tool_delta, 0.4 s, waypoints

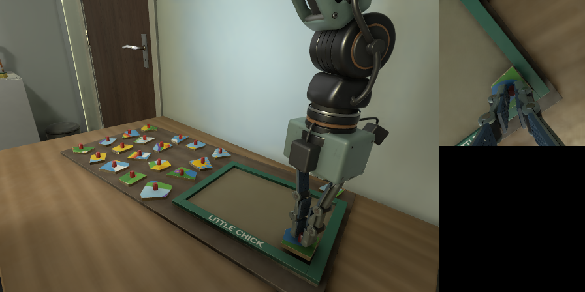R 153 279 298, 0 100 0, 50 0 -87, 11. Base. Camera 1061, 2 41 91, 100 -4 0

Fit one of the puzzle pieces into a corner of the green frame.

R499501511501500499489 B500500500
